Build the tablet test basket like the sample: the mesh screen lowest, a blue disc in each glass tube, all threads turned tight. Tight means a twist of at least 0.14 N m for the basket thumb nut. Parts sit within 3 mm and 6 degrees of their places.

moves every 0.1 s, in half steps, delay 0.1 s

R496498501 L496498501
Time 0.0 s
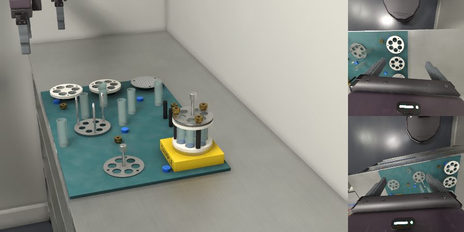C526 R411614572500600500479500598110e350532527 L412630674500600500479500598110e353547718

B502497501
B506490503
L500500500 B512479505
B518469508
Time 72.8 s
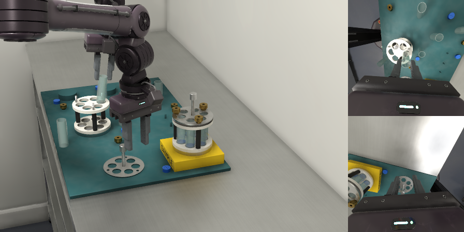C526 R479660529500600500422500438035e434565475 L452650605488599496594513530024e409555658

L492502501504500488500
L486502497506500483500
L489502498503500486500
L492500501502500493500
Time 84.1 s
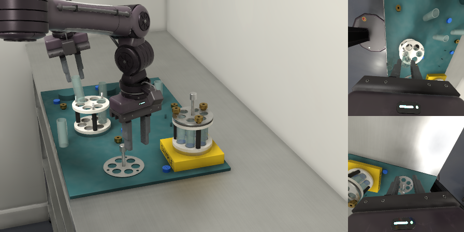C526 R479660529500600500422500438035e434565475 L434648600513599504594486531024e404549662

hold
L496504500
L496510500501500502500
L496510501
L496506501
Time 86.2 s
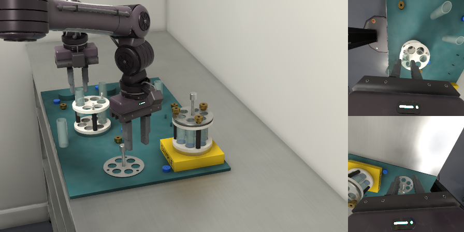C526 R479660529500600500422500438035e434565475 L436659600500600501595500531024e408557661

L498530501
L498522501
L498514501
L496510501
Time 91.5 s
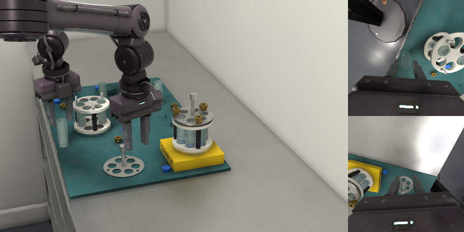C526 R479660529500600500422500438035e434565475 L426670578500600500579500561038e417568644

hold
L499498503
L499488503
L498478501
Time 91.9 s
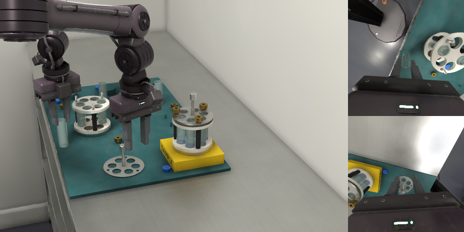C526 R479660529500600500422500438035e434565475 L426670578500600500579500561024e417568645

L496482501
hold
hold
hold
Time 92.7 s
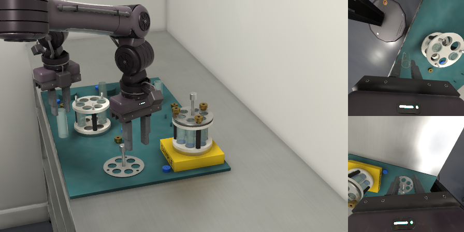C526 R479660528500600500422500438035e434565476 L427659579500600500577500564024e415562648

L519426544497476503500e467444542
L526444554495468504500e468466552
L530466559494464507500e474490557
L531484561494464507500
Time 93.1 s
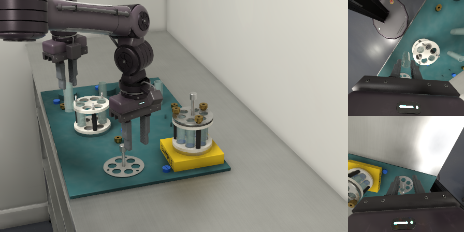C526 R479660529500600500422500438035e435565476 L432647589498600496564504577024e409554656

L531492561495466504500
L530498559494466502500
L529500555494464502500
L526498554494466502500
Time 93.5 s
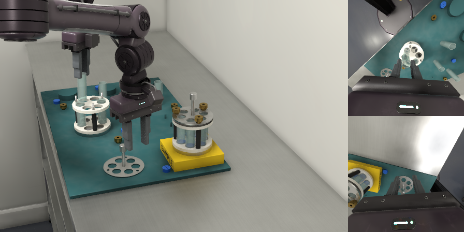C526 R479660529500600500422500438035e434565475 L439646602496600491541510591024e404556668

L524500549496472501500
L518502538496478500500
L510508522497488499500
L502512510500494500500
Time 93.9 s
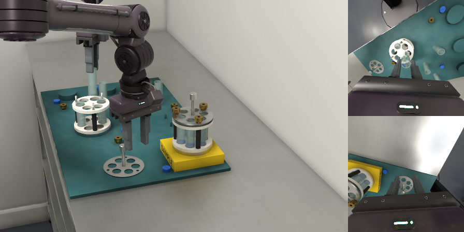C526 R479660529500600500422500438035e434565475 L445646611498599487521514597024e399560676

L499510503500498500500
hold
hold
hold
L496502501498500501500
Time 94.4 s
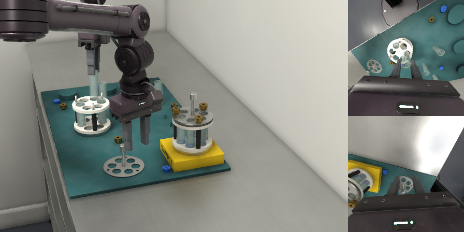C526 R479660528500600500422500438035e434565475 L445648611497599487521514597024e400560676

L496508501
L497508503
L499506503
L497502503
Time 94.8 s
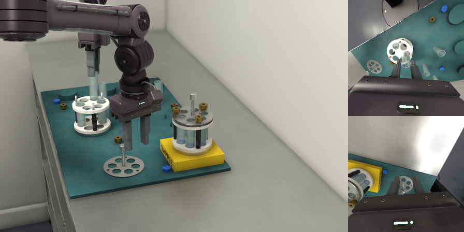C526 R479660529500600500422500438035e434565475 L445649612497599486520515597024e400561677

L497502503502500499500
L495502498511500496500e513486476
L495504491519500495500
L495502491516500496500
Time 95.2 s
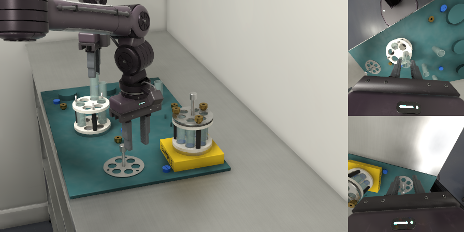C526 R479660529500600500422500438035e434566475 L445650611499600491521509597024e402559672

L496500495
hold
hold
hold
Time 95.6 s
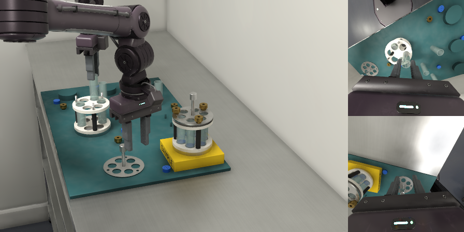C526 R479660528500600500422500438035e434565475 L445651610500600496521504598024e403559671

hold
hold
hold
L496498500
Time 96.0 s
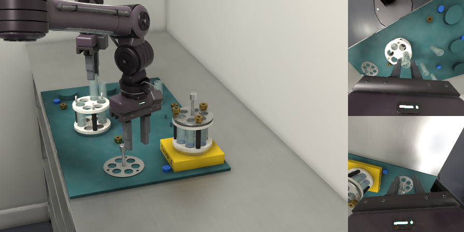C526 R479660529500600500422500438035e434566475 L444651610500600496521504598024e403559671

hold
hold
hold
hold
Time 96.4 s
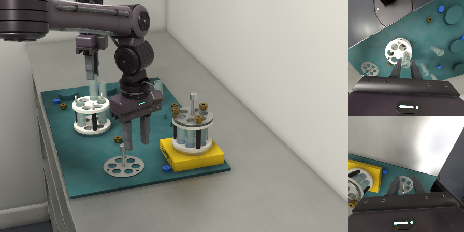C526 R479660529500600500422500438035e434565475 L444651610500600496521504598024e403559671

L497508499504500499500
L497518497508500497500
L497530497
L496538500
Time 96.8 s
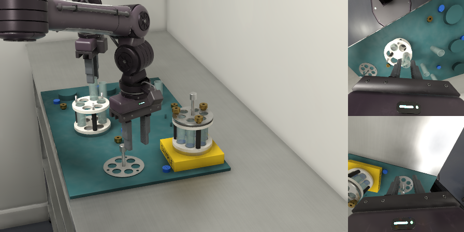C526 R479660529500600500422500438035e434566475 L444653609501600499521500598024e405559669

L496540501
L498538501
L498530501
L496522501500500500500
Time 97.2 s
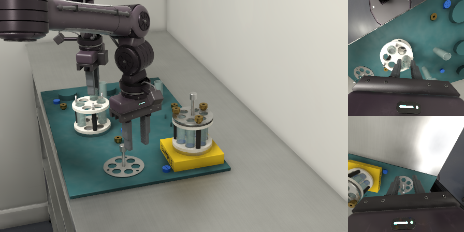C526 R479660529500600500422500438035e434565475 L444662609500600500521500598024e407564668

L496516501
L496510501e504502494
L498506501
L498504501
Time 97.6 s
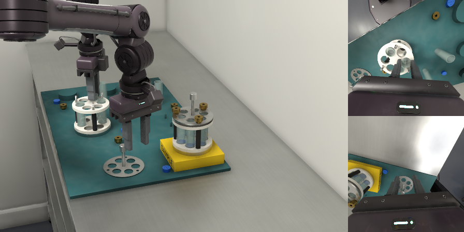C526 R479660529500600500422500438035e434565475 L444666610500600500521500598024e408566667

hold
hold
L498500501
L496496501502500499500
hold
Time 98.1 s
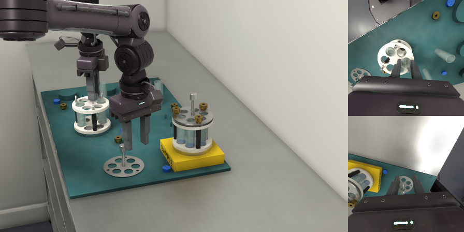C526 R479660529500600500422500438035e434565475 L444666610500600500521500598024e408566667

L496498501502500499500
L496502501
L498504501
L498504501
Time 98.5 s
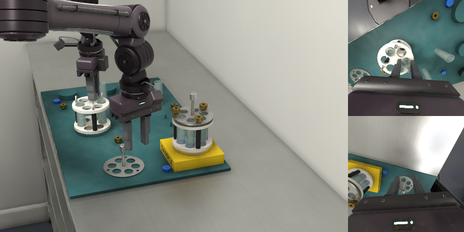C526 R479660529500600500422500438035e434565475 L444666610501600501521499598024e408566667

hold
hold
hold
L496498501499500498510
L496498501500500500507
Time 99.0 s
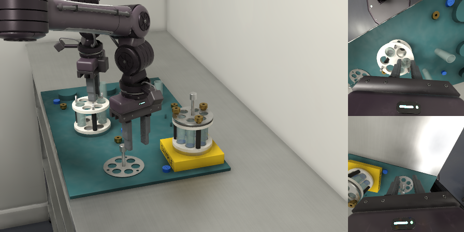C526 R479660529500600500422500438035e434565475 L444666609500600501521499598024e408566666

L496498501500500500500
hold
L498492501
L499478503
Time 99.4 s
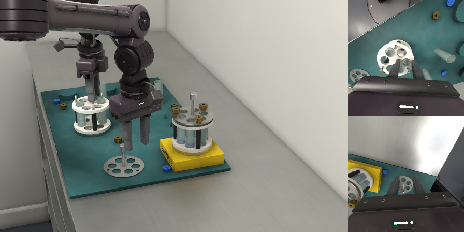C526 R479660529500600500422500438035e434565475 L444666609501600501521499598031e408566667

L511470513500500500507
L532470529
L553476545e496488500
L565488555e499496498
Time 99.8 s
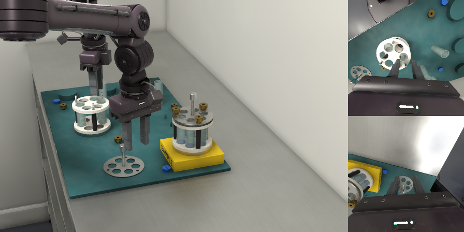C526 R479660528500600500422500438035e434565475 L448661612501600501521499598031e407564668

L568498556498500501500e505502492
L564504553
L553508545
L538514535
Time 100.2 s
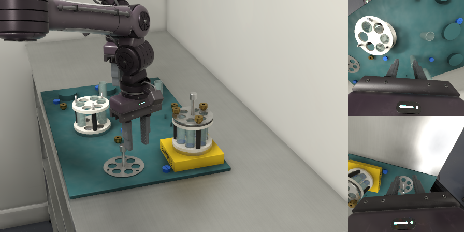C526 R480660529500600500422500438035e434565475 L463660624500600500521500598038e407563667

L524518523
L510516511
L501512504
hold
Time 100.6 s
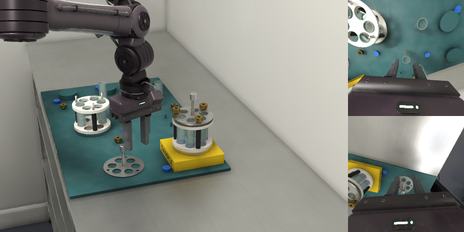C526 R479660529500600500422500438035e434566475 L470664629500600500521500598038e409566665

hold
hold
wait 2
L497498503
hold
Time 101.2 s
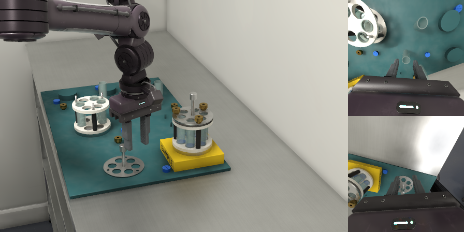C526 R479660529500600500422500438035e434566475 L470664629500600500521500598038e409566665

hold
hold
L496508500
L496518500
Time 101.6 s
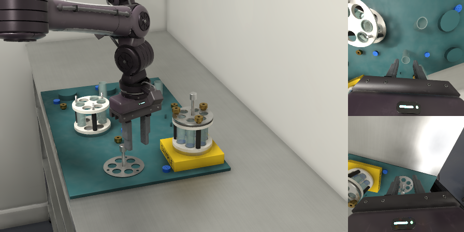C526 R479660529500600500422500438035e434565475 L469665629500600500521500598038e409567665

L496522500
L496520501
L496516501
L496508501
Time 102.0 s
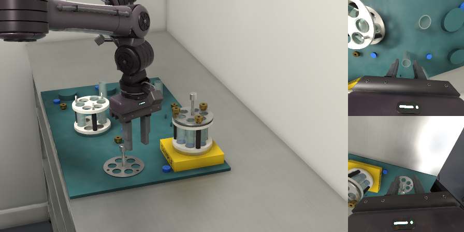C526 R479660529500600500422500438035e434566475 L469669629500600500521500598038e410569665

L496502501
hold
L498498501498500501477
hold
L496500501
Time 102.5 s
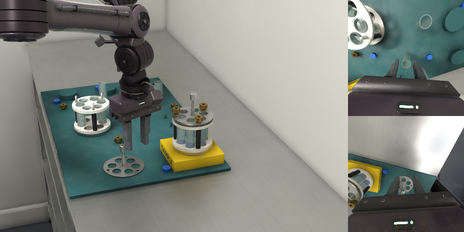C526 R479660529500600500422500438035e434566475 L469670629500600500521500598038e410570665

hold
hold
hold
hold
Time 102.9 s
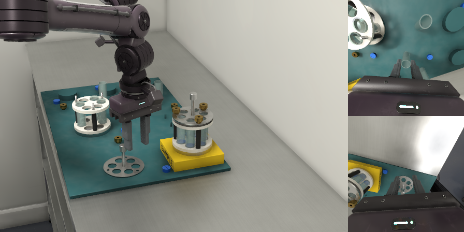C526 R479660529500600500422500438035e434566475 L469670629500600500521500598024e410570665

hold
L498496501
L496486501
L496478501e500484494
L496482501
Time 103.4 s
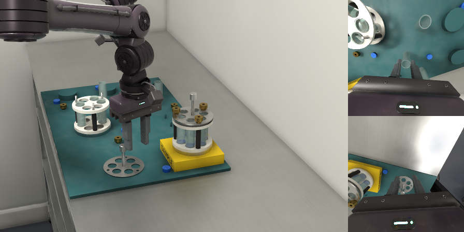C526 R479660529500600500422500438035e434566475 L469668629500600499521501598024e410569665

hold
hold
hold
L496482501
L496462500
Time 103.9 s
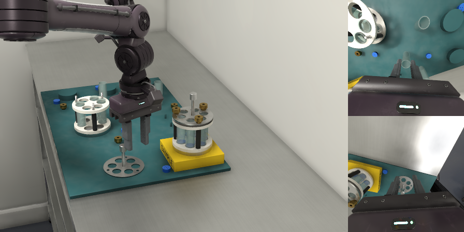C526 R479660529500600500422500438035e434565475 L469667629500600500521500598024e410567665

L492438495502500499500
L484420485
L472416470504500499500
L460426455506500498500e488446479
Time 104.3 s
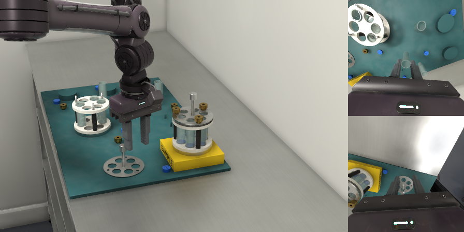C526 R479660529500600500422500438035e434565475 L468655627500600500521500598024e407561665

L448446440506500500500e492446467
L440468430508500499500e499462462
L436486425508500499500e500466455
L436494425508500499500e505474451
